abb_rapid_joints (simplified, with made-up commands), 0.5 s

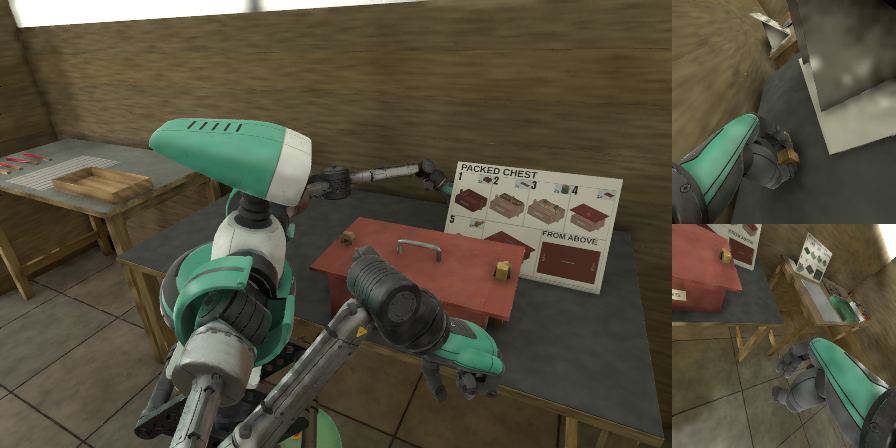R joints 140 99 -84 121 101 -92 9, 400 -380 1055, 0 -1 -100, 96 27 -1, 20, tips 15 30 124, 24 65 125, 6 64 125, -10 40 66, -22 39 60. L joints 90 57 -71 41 113 -50 -47, 698 518 825, 19 -5 -98, -94 29 -20, 18, tips 15 -28 125, 24 -62 126, 6 -61 126, -10 -40 66, -21 -39 59. Torso joints 146. Base. Camera 265 -747 1499, -1 88 -47, 100 -2 -6
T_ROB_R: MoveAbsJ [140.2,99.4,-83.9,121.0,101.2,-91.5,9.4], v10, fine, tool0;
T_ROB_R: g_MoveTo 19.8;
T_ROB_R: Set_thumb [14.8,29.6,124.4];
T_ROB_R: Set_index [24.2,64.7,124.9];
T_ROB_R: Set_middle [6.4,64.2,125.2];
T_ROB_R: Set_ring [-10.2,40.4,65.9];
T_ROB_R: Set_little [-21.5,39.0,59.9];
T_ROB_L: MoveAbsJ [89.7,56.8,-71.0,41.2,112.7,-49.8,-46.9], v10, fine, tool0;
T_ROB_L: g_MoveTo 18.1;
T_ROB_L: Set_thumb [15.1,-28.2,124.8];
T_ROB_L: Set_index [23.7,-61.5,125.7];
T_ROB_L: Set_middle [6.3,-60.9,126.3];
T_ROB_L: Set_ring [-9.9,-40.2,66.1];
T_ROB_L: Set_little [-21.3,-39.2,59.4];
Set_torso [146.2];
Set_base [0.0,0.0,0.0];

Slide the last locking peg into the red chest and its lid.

T_ROB_R: Set_thumb [14.8,29.4,124.4];
T_ROB_R: Set_index [24.1,64.7,124.9];
T_ROB_R: Set_middle [6.4,64.3,125.2];
T_ROB_R: Set_ring [-10.2,40.4,65.8];
T_ROB_R: Set_little [-21.2,39.0,60.0];
T_ROB_L: g_MoveTo 1.3;
T_ROB_L: Set_thumb [16.0,-42.2,120.8];
T_ROB_L: Set_index [22.7,-55.3,124.3];
T_ROB_L: Set_middle [6.5,-56.9,123.8];
T_ROB_L: Set_ring [-9.9,-40.2,61.4];
T_ROB_L: Set_little [-20.3,-40.2,55.3];
Set_base [0.0,0.1,0.0];
